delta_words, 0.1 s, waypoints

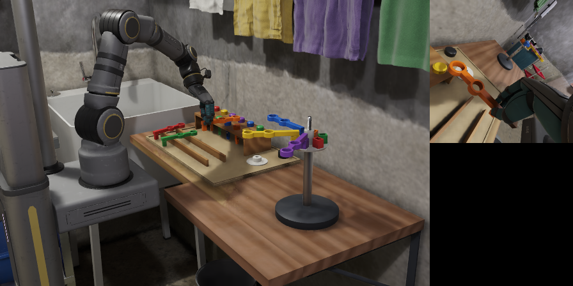R -43 487 1537, 0 100 0, 49 0 -87, 7, tips 13 29 104, 17 49 105, 3 49 105. Base. Camera 632, -1 34 94, 100 3 0

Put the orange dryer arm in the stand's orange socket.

R right 95 up 60 near 76 ccw 8 close 7t501512495i500491497m500497499 B501501500
